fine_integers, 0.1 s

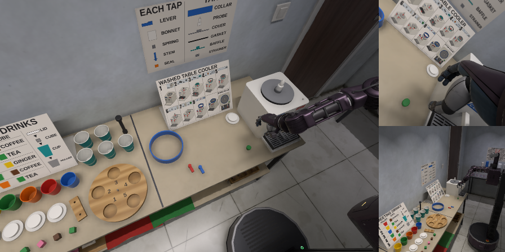R 516 -3 214, -1 -1 -100, 100 -3 -1, 42, tips 12 12 104, 20 67 105, 5 67 105, -9 34 55, -18 33 50. Base. Camera 232 517 988, 47 -24 -85, -42 -91 2
51552,-314,21376,-22545,-21877,136,4207,1234,1197,10419,1991,6675,10528,496,6652,10490,-864,3354,5510,-1791,3284,4973,0,0,0

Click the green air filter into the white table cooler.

51508,306,15018,-22323,-22043,-48,4176,1248,1195,10417,1989,6685,10528,497,6614,10485,-867,3359,5486,-1767,3280,4979,14,9,2
